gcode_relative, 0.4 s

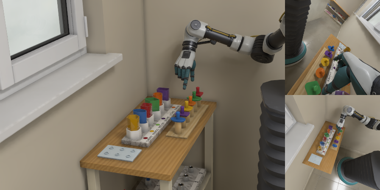R 430 -415 161, 0 0 -100, 25 97 0, 69, tips 15 -10 124, 15 104 124, 6 44 74, -10 40 66, -21 39 59. Base. Camera 302 1498 809, 16 -93 -34, -99 -16 -5

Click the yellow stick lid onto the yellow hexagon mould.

G91 G1 X4.0 Y55.7 Z-23.6 A-0.2 B0.2 C-11.6 S39.7
M100 (thumb) -0.4 13.0 -0.7
M100 (index) -0.5 -15.9 0.3
